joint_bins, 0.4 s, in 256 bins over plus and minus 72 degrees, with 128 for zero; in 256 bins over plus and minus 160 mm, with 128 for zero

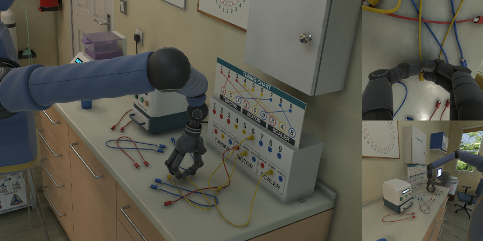R joints 115 40 -129 111 -68 18 -37, 672 -283 916, -18 -3 -98, -96 -21 18, 1, tips 0 -15 158, 15 6 159, -15 13 160. Torso joints 687. Base. Camera 79 -1747 1909, 33 84 -44, 94 -34 5

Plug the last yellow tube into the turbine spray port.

137 129 132 130 123 136 138 0 128 130 128 128 126 128 128 126 127 128 128 128 128
